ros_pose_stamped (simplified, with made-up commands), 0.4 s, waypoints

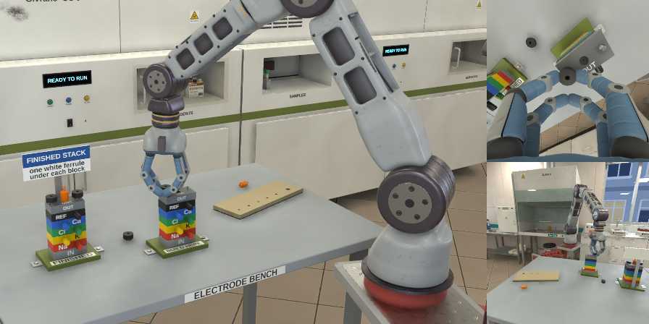R 710 -350 157, 2 -1 -100, -95 31 -2, 17, tips 19 -17 146, 18 17 146, -18 6 142, -18 -6 142. Base. Camera 900 1036 699, -24 -91 -32, -97 25 3
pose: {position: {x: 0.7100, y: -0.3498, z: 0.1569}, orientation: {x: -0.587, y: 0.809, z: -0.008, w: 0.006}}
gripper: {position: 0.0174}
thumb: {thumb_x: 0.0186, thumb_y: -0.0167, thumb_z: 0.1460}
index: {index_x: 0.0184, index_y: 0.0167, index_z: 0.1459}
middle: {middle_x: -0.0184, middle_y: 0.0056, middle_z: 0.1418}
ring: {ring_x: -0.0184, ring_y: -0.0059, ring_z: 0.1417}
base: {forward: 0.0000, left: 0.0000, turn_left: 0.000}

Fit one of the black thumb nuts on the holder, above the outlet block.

pose: {position: {x: 0.7131, y: -0.3503, z: 0.1560}, orientation: {x: -0.533, y: 0.846, z: -0.008, w: 0.006}}
gripper: {position: 0.0026}
thumb: {thumb_x: 0.0187, thumb_y: -0.0047, thumb_z: 0.1410}
index: {index_x: 0.0184, index_y: -0.0004, index_z: 0.1399}
middle: {middle_x: -0.0184, middle_y: -0.0014, middle_z: 0.1388}
ring: {ring_x: -0.0184, ring_y: 0.0011, ring_z: 0.1387}
